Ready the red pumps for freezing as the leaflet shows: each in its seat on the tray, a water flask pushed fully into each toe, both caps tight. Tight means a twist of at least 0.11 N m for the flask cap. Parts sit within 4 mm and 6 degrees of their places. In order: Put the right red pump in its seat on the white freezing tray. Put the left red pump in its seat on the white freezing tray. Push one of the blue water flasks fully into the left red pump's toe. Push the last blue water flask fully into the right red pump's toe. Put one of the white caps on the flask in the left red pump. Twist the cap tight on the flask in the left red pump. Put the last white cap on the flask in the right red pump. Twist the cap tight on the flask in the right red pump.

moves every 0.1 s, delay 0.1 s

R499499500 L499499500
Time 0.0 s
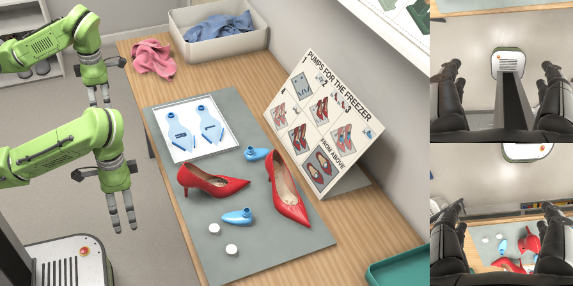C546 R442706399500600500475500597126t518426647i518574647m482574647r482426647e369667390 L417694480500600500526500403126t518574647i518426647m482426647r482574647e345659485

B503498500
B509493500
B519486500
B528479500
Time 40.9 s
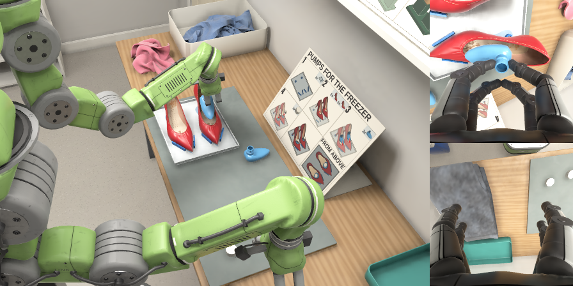C546 R530696346500600500475500597126t518426647i518574647m482574647r482426647e458659337 L496723522505589546480456588017t519517647i518484647m482494643r482507644e431678449

hold
L498505500500499500500
L498512501
L498516501
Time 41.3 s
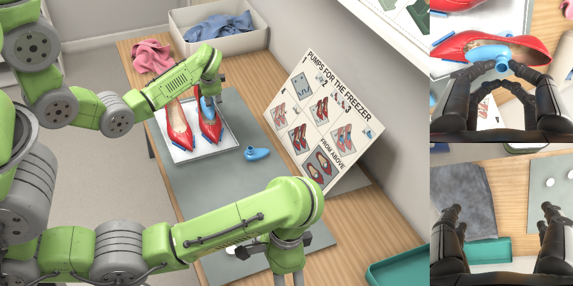C546 R530695346500600500475500597126t518426647i518574647m482574647r482426647e458659337 L496725522505589546480456588017t519517647i518484647m482494643r482507644e431679449

L498516501
L498516499
L499515498500500499500
L500514495497499498500
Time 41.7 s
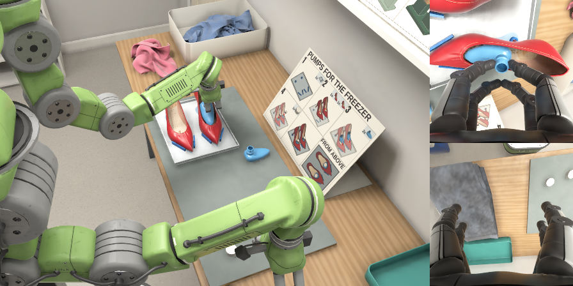C546 R530695346500600500475500597126t518426647i518574647m482574647r482426647e458659337 L496732522505589545479456588017t519517647i518484647m482494643r482507644e430680448

L500512494494499498500
L500509494490499497500
L501507496487500496500t499492497m500502499r500498499
L501506497486500496500
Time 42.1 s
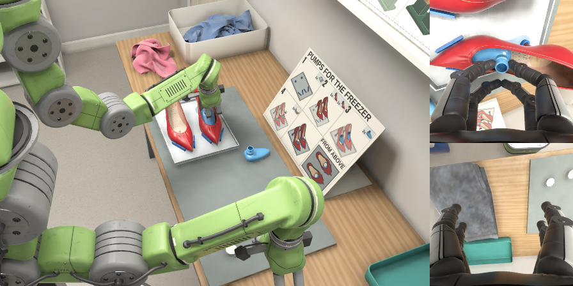C546 R530695346500600500475500597126t518426647i518574647m482574647r482426647e458659337 L497737520509595531477471593017t518517647i518484647m482493643r482507644e431680451

L500506498486500496500
L501505497486501496500
L502504496486502495500
L503505494487502496500
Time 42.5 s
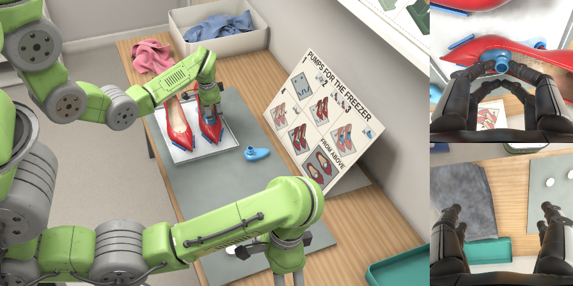C546 R530695346500600500475500597126t518426647i518574647m482574647r482426647e458659337 L498740518514598515477489597017t518517647i518484647m482493643r482507644e433677456

L502504494489501497500
L502501496493501498500
hold
hold
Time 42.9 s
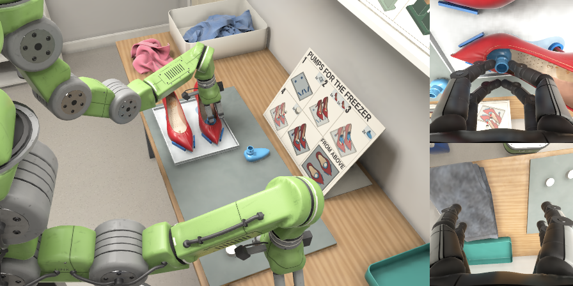C546 R530695346500600500475500597126t518426647i518574647m482574647r482426647e458659337 L499741517517599504478500598016t518517647i518484647m482493643r482507644e434676459

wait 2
L499499499
L498499498
hold
L499499499
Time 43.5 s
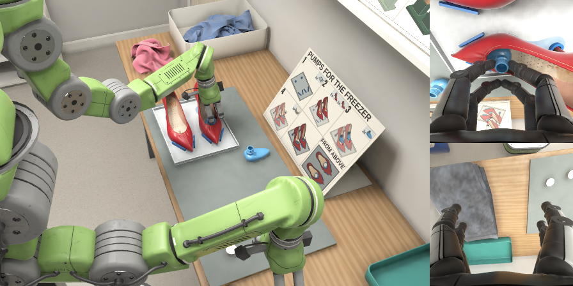C546 R530695346500600500475500597126t518426647i518574647m482574647r482426647e458659337 L498741516517599504478500598016t518517647i518484647m482493643r482507644e434676459

hold
hold
Lt501494498i499510496
Lt500498500i500504499m500501500r500499500
Lt500501500i500499500m500499500r500501500
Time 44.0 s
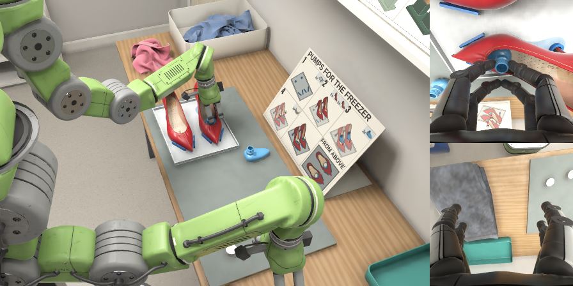C546 R530695346500600500475500597126t518426647i518574647m482574647r482426647e458659337 L499741516517599504478500598017t518517647i518484647m482493644r482507644e434676459

L499498500m500498500r500502500
Lt500502499i500498500m500498500r500502500
Lt500502500i500498500m500497500r500503500
Lt500505500i500495500m500492501r500508501
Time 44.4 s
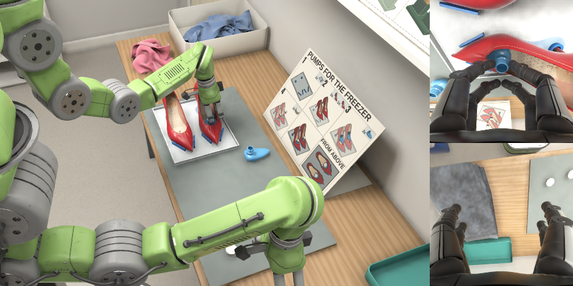C546 R530695346500600500475500597126t518426647i518574647m482574647r482426647e458659337 L499741516517599504478500598021t518519647i518482647m482492644r482509644e434676459

Lt500503500m500490502r500510502
Lm500490502r500510502
Lm500493502r500507502
hold
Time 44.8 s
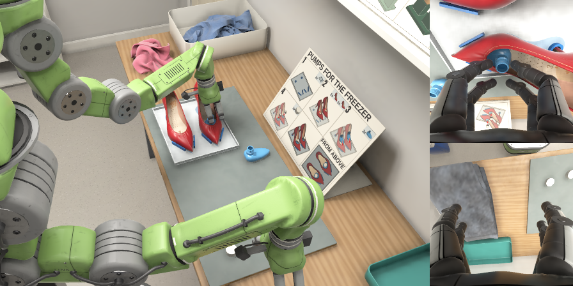C546 R530695346500600500475500597126t518426647i518574647m482574647r482426647e458659337 L499741516517599504478500598028t518522647i518478647m482482645r482518645e434676459

Lm500497501
Lr500502500
L499499499r500501500
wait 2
L499491499
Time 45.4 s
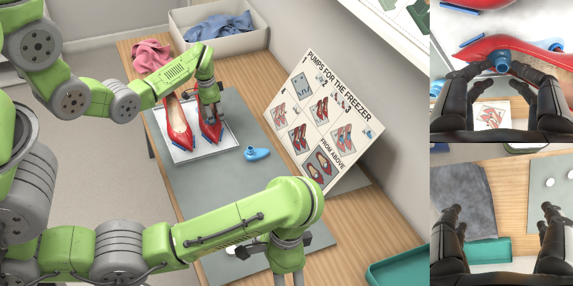C546 R530695346500600500475500597126t518426647i518574647m482574647r482426647e458659337 L499741516517599504478500598029t518522647i518478647m482478647r482522646e434676459

L499482499
L499468498
L498459495
L494451484499500503500
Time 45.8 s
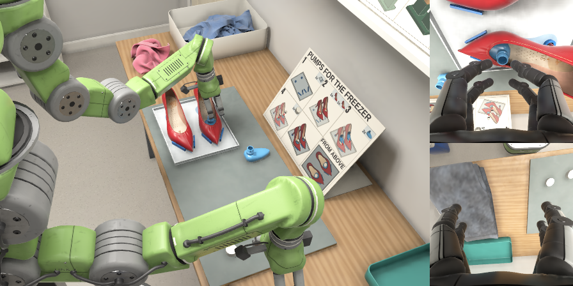C546 R530695346500600500475500597126t518426647i518574647m482574647r482426647e458659337 L498729516517598504478500598029t518522647i518478647m482478647r482522646e433675458

L489449472498500505500
L486449463498500507500
L485452458498500507500
L485455456498500508500
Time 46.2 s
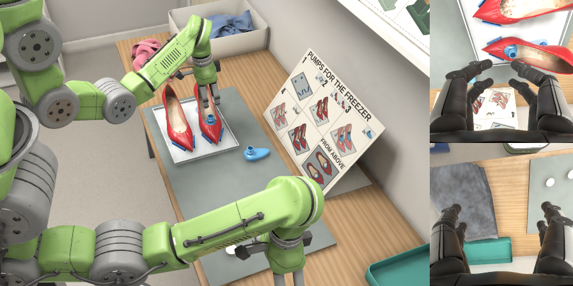C546 R530695346500600500475500597126t518426647i518574647m482574647r482426647e458659337 L493709503510599503478499598029t518522647i518478647m482478647r482522646e431670453

L486459458497500508500
L488466465497500507500
L490475474498500505500
L494487486
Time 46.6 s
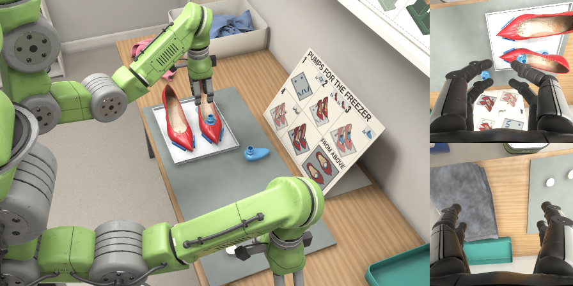C546 R530696346500600500475500597126t518426647i518574647m482574647r482426647e458659337 L488695488502600501478499597029t518522647i518478647m482478647r482522646e428661446

L497495495
L499500499
L499500500499500501500
hold
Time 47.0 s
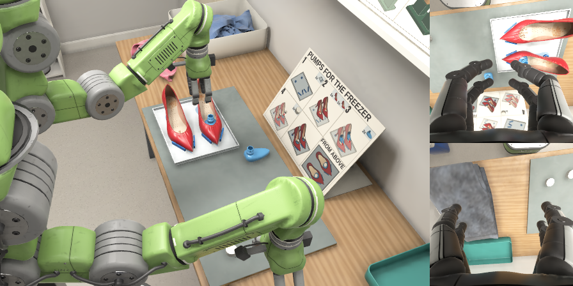C546 R530696346500600500474500597126t518426647i518574647m482574647r482426647e458659337 L487694487500600500478500597029t518522647i518478647m482478647r482522646e428659446

L499499499
hold
B500503500
B500510500
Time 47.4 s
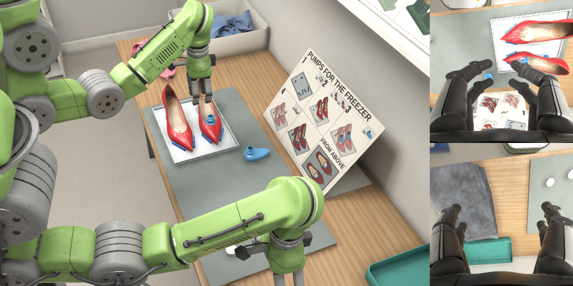C546 R530696346500600500474500597126t518426647i518574647m482574647r482426647e458659337 L487694487500600500478500597029t518522647i518478647m482478647r482522646e428659446

B501519500
B501527500
B502534500
B502541500
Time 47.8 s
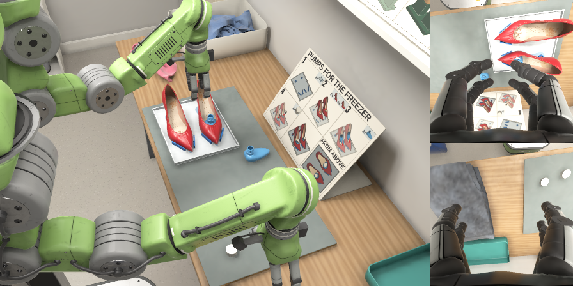C546 R527696357500600500475500597126t518426647i518574647m482574647r482426647e455659347 L485694499500600500478500597029t518522647i518478647m482478647r482522646e426659456

B503548500
B503553500
B503557500
B503560500
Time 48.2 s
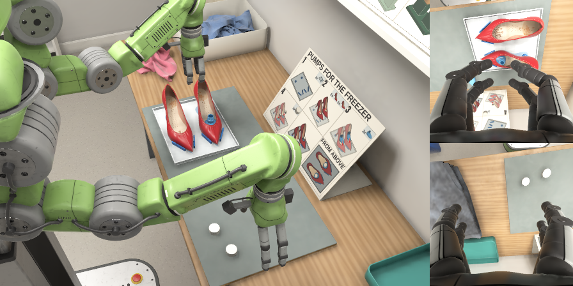C546 R523696376500600500474500597126t518426647i518574647m482574647r482426647e451659368 L481694517500600500478500597029t518522647i518478647m482478647r482522646e422659477

B503564500
B504566500
B504567500
B504567500
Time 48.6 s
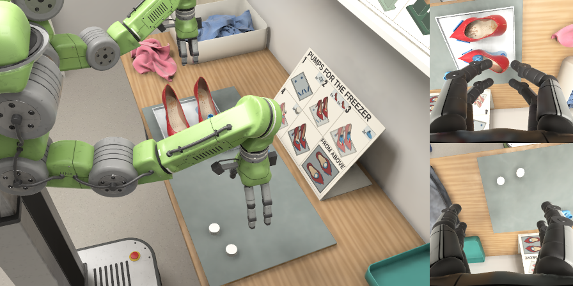C546 R517695406500600500475500597126t518426647i518574647m482574647r482426647e446659394 L475694547500600500478500597029t518522647i518478647m482478647r482522646e416659503

B503566500
B503564501
B503561501
B503557500
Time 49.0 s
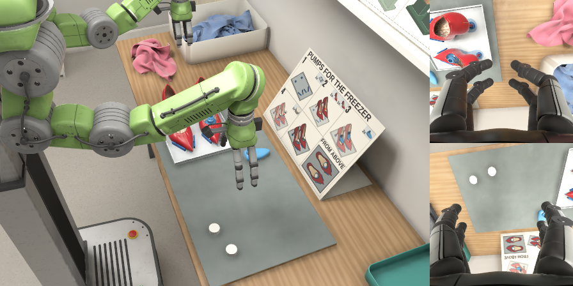C546 R511695432500600500474500597126t518426647i518574647m482574647r482426647e440659420 L469694573500600500477500597029t518522647i518478647m482478647r482522646e410659529

B503552500
B503547500
B502541500
B502534500
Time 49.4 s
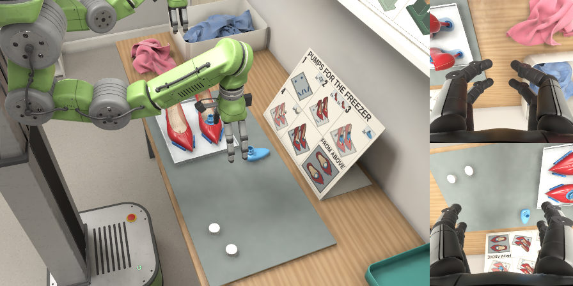C546 R508695448500600500474500597126t518426647i518574647m482574647r482426647e436659439 L466695590500600500478500597029t518522647i518478647m482478647r482522646e407659548

B501526500
B501518500
B500510500
hold
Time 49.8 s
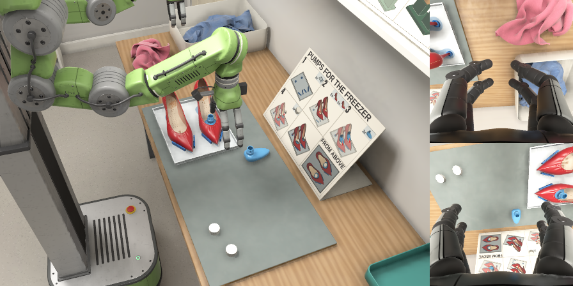C546 R506695457500600500474500597126t518426647i518574647m482574647r482426647e434659447 L464694598500600500477500597029t518522647i518478647m482478647r482522646e405659556

hold
hold
hold
hold
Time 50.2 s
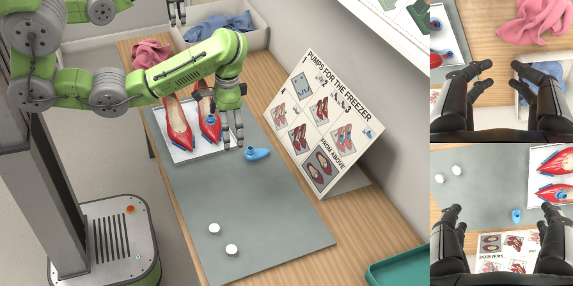C546 R507696455500600500474500597126t518426647i518574647m482574647r482426647e434659447 L464694597500600500477500597029t518522647i518478647m482478647r482522646e405659556

hold
R503505505500509499500t500505500i500495500m500495500r500505500
R509513508500519498500t500510500i500490500m500490500r500510500e506508503
R516521513500530497500t500512500i500489500m500489500r500511500
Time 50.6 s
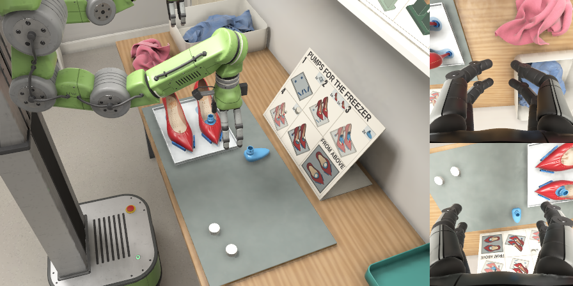C546 R508698458501600500487501599122t518431647i518569647m482569647r482431647e436661448 L464694597500600500477500597029t518522647i518478647m482478647r482522646e405659556

R520527517500538496500t500510500i500489500m500489500r500511500
R522530520500542495500t500507500i500489500m500489500r500511500
R522532521499543495500t500505500i500489500m500489500r500511500e514521511
R522533522499543495500t500505500i500489500m500489500r500511500
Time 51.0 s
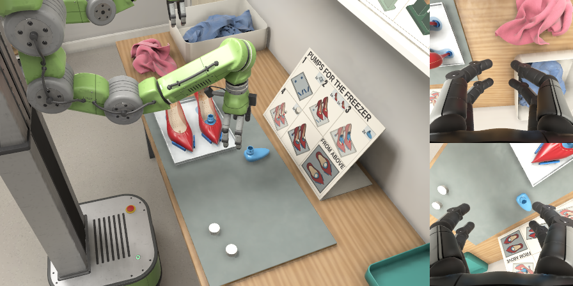C546 R518710465505600496541501591097t518442647i518555647m482555647r482445647e442669452 L464694597500600500478500597029t518522647i518478647m482478647r482522646e405659556

R521535521498543495500t500506500i500489500m500489500r500511500
R522535520497542495500t500507500i500489500m500489500r500511500
R520537519497540496500t500508500i500489500m500489500r500511500
R516534515498531497500t500509500i500489500m500489500r500511500
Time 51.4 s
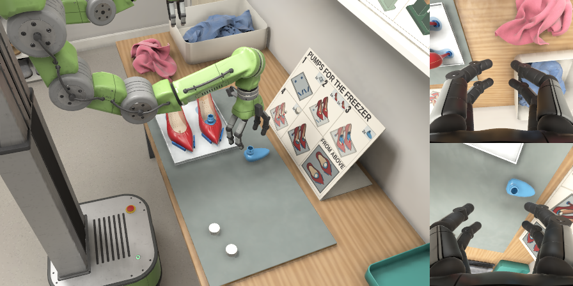C546 R527727474504599487588502547074t518451647i518541647m482541647r482459647e450673458 L464694597500600500477500597029t518522647i518478647m482478647r482522646e405659556

R509527509499520497500t500509500i500488500m500488500r500512500
R503515504500509498500t500509500i500488500m500488500r500512500
R500505501501503498500t500508500i500488500m500488500r500512500
Rt500511500i500494500m500494500r500506500
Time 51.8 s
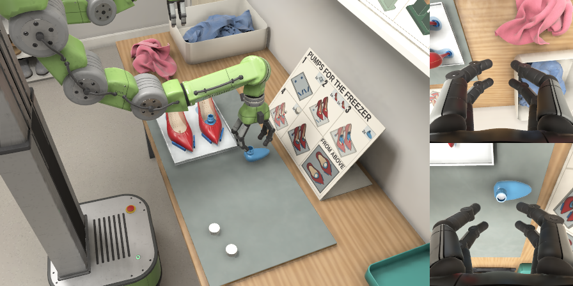C546 R530733476505599487593500536050t518462647i518527647m482527647r482473647e453673460 L464694597500600500477500597029t518522647i518478647m482478647r482522646e404659556

Rt500512500i500495500m500495500r500505500
Rt500512500
Rt500506498i500488497m500488497r500512497
R499500499t500502500i500499500m500499500r500501500
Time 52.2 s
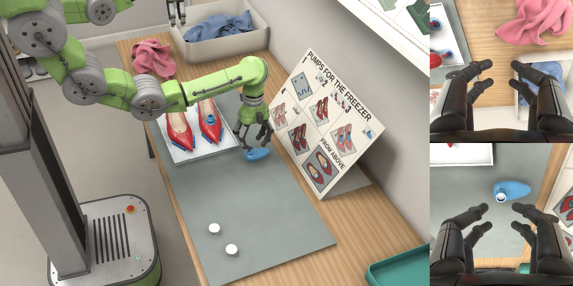C546 R529733476505599487593500536030t518474646i518520646m482520646r482480646e453673459 L464694597500600500477500597029t518522647i518478647m482478647r482522646e405659556

Rt500502500i500501500m500501500r500499500
hold
hold
R499507499500499500500
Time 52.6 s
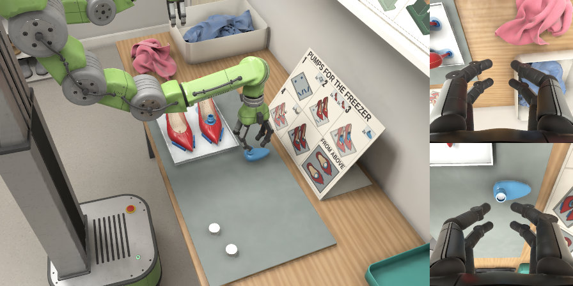C546 R529733476505599487593500536032t518476647i518524647m482524647r482476647e453673459 L464694597500600500477500597029t518522647i518478647m482478647r482522646e405659556

R499515499
R499521499500499500500
R499521499
R499519499500499500500
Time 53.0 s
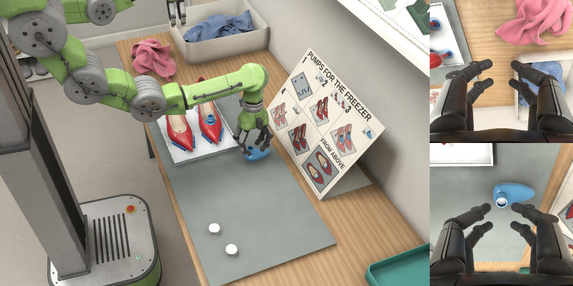C546 R529740475505599487593500537032t518476647i518524647m482524647r482476647e453675459 L464694597500600500477500597029t518522647i518478647m482478647r482522646e405659556

R499514499t500503500i500497500m500497500r500503500
R499507500t500505500i500495500m500495500r500505500
R499502500t500505500i500495500m500495500r500505500
R499500499t500505500i500495500m500495500r500505500
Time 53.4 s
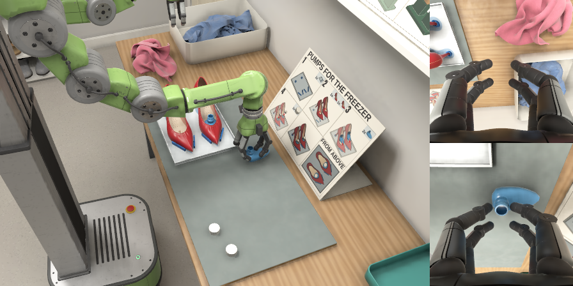C546 R529744476505599487593500538023t518481647i518520647m482520647r482480647e453675460 L464694597500600500477500597029t518522647i518478647m482478647r482522646e405659556

R499500499t500505500i500495500m500495500r500505500
Rt500502500i500499500m500498500r500502500
Rt500505498i500491497m500493497r500507497
Rt500506497m500493497r500507497
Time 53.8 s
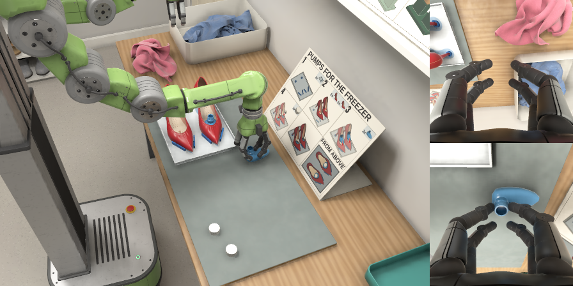C546 R529744475505599487593500538020t518483647i518519647m482516646r482484646e453675459 L464694597500600500477500597029t518522647i518478647m482478647r482522646e405659556

Rt500507497i500489496m500492497r500508497
Rt500507498i500490497
hold
Rm500499500r500501500
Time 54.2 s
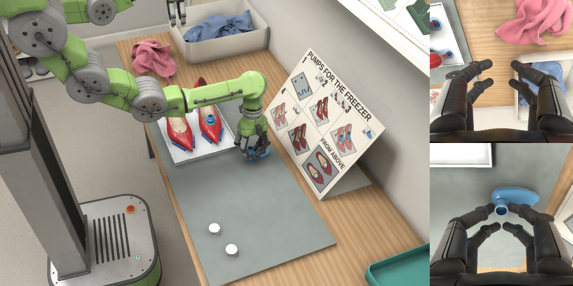C546 R529744475505599487593500538018t518484647i518518647m482508643r482492643e453675459 L464694597500600500477500597029t518522647i518478647m482478647r482522646e405659556

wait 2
R499492499
R499484499
R500478499i500490497m500499500r500501500
R499478500t500508497i500489496m500498499r500502499
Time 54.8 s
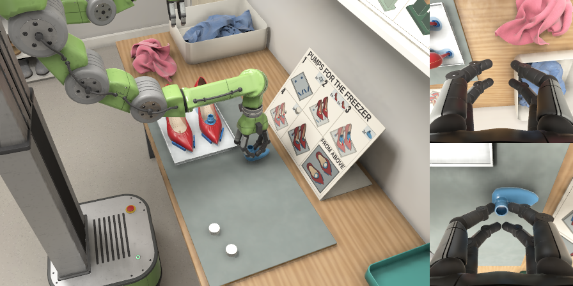C546 R529741475505599487593500538017t518484647i518517647m482508644r482492644e452675459 L464694597500600500477500597029t518522647i518478647m482478647r482522646e405659556

R499485500i500487496m500497499r500503499
R499493500t500510496i500485495m500495498r500505498
Rt500511496i500484494m500494498r500506498
Rt500512495i500483493m500493497r500507497
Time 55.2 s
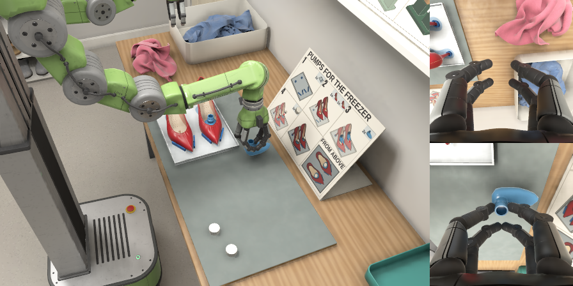C546 R529736475505599487593500538017t518484647i518517647m482506643r482494643e453674459 L464694597500600500477500597029t518522647i518478647m482478647r482522646e405659556

R499498500500498500500t500512496i500484494m500495498r500505498
R495493501500491500500t500511496i500485494m500496498r500504498
R490488503500482501500t500510497i500486495m500497499r500503499
R484487506499472502500i500487495r500502499
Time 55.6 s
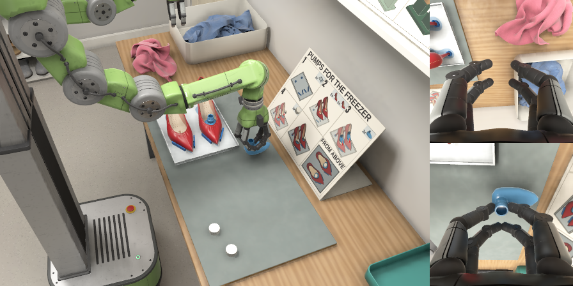C546 R528734476506599487589501545016t518484647i518517647m482506643r482494643e450675459 L464694597500600500477500597029t518522647i518478647m482478647r482522646e405659556

R481488508497465503500t500509497m500498500
R480490509497461503500t500508497i500489496m500499500r500501500
R480491509497460502500t500507497i500490496m500501500r500499500
R480492508497460502500t500506498i500491498m500502501r500498501
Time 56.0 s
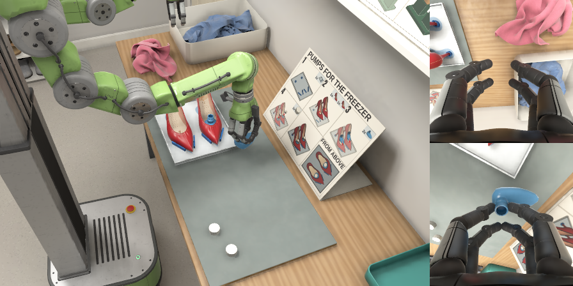C546 R521730480509599488557505582017t518484647i518517647m482507644r482493644e443677459 L464694597500600500477500597029t518522647i518478647m482478647r482522646e405659556

R480493509496461501500t500505498i500492498r500498501
R481493509496461501500
R480494509496461500500m500501500
R480494508496461500500i500492497m500501500r500499500
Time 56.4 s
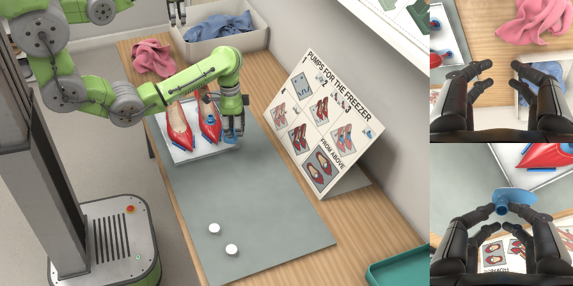C546 R513727484515598489497511599018t518484647i518517647m482509645r482491644e434678457 L464694597500600500477500597029t518522647i518478647m482478647r482522646e405659556

R479495508496461499500m500502500
R480495508496460499500i500493497r500499500
R480495508497460499500i500492497m500501500
R481495508497461498500t500506498i500490497m500498500r500501500
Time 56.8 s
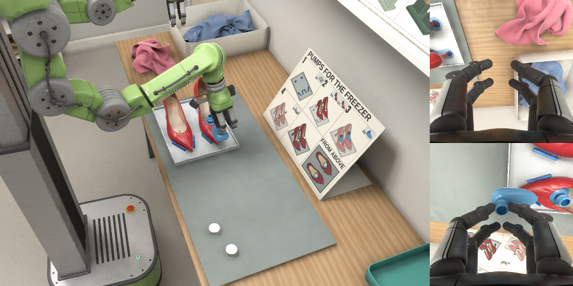C546 R506725487521598493451516585018t518484647i518518647m482510645r482490644e425680454 L464694597500600500477500597029t518522647i518478647m482478647r482522646e405659556

R480495508498461497500t500507497i500488496m500496499r500503499
R480496508498461497500t500508497m500496498r500504498
R480496507498461497500m500497499r500503499
R480496508499461497500t500507498i500489497m500499500r500501500
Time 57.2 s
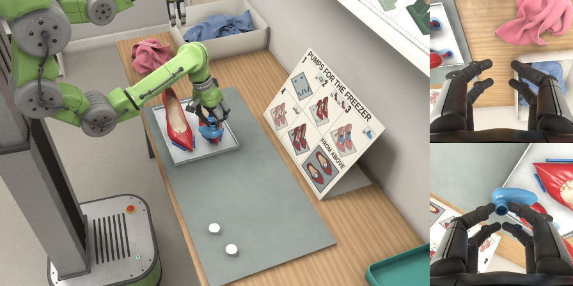C546 R497723492526596505411522540017t518484647i518517647m482507644r482493643e416681450 L464694597500600500477500597029t518522647i518478647m482478647r482522646e405659556

R480496508499461496500
R481496508500460496500
R481496507500461496500t500506498i500491496m500501500r500499500
R481497507501461497500t500504498i500493497m500503501r500497501
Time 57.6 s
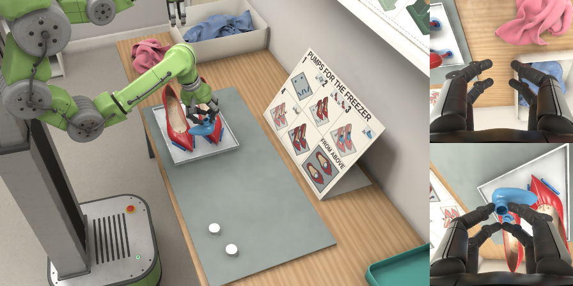C546 R489721496525595519405527487017t518484647i518517647m482507644r482492644e410681446 L464694597500600500477500597029t518522647i518478647m482478647r482522646e405659556

R481497507502461497500i500494497m500504501r500496501
R482497507502460497500t500503498i500495498m500504501r500496501
R482497508502460497500t500505498i500492497m500501500r500499500
R481498508503461497500t500508497i500487496m500495498r500505498
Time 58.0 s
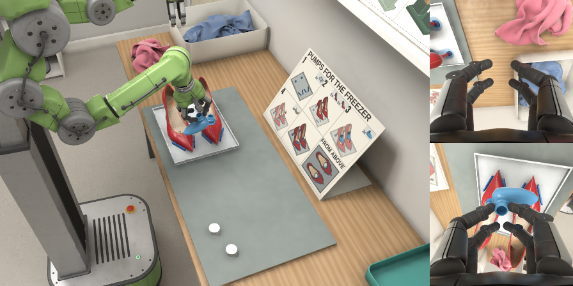C546 R482720500514594532428532439018t518484647i518518647m482511645r482489645e407680444 L464694597500600500477500597029t518522647i518478647m482478647r482522646e405659556

R482498508503461498500t500512496i500483494m500489496r500511496
R482499508503460498500t500513495i500481492m500489495r500511495
R482498509504460499500t500512496i500482493m500493497r500507497
R482499509504461499500t500510496i500484494m500496498r500504498
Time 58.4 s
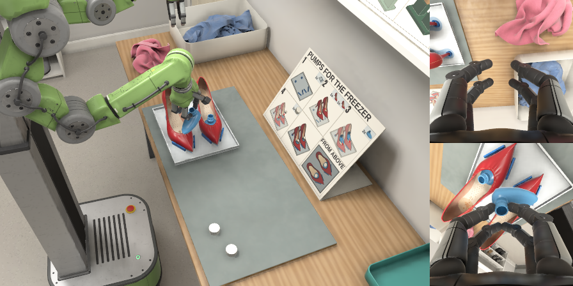C546 R475720503499592539466536413016t518485647i518517647m482506643r482494643e409678445 L464694597500600500477500597029t518522647i518478647m482478647r482522646e405659556

R483499508504461500500t500509497i500486495m500498499r500502499
R482501508503460500500t500508497i500488496m500499500r500501500
R483502509504461501500t500507497i500489496m500499500r500501500
R485505508503466501500m500501500r500500501
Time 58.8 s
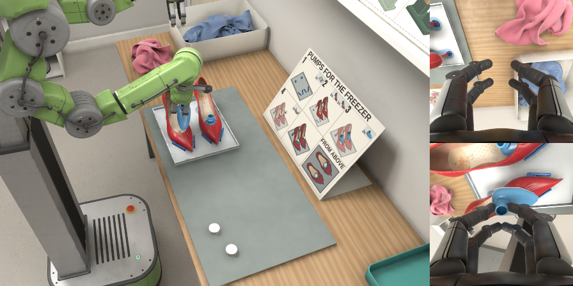C546 R467720507477590537516541410017t518484647i518517647m482507644r482493643e415675449 L464694597500600500477500597029t518522647i518478647m482478647r482522646e405659556

R488507506503474501500t500506498i500490496r500499500
R492505503501485500500i500491497m500501500
R496502501501494500500i500490497
Rm500499500r500501500
